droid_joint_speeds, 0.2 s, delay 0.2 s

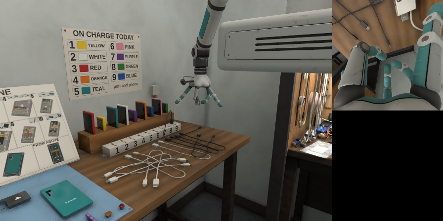R joints 35 59 80 0 40 39, 567 -353 129, 0 -1 -100, 28 -96 1, 20, tips 0 -18 132, 108 -35 134, 10 14 132, -11 15 132, -112 -36 130. Torso joints 851. Base. Camera -31 560 354, 65 -72 -23, -74 -67 -1

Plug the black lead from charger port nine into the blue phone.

[-0.02, -0.01, 0.04, 0.00, -0.02, 1.24, 0.88, 0.000, 0.000, 0.000, 0.000, 0.000, 0.000, 0.000, 0.000, 0.000, 0.000, 0.000, 0.000, 0.000, 0.000, 0.000, 0.000, 0.000, 0.000, 0.00]
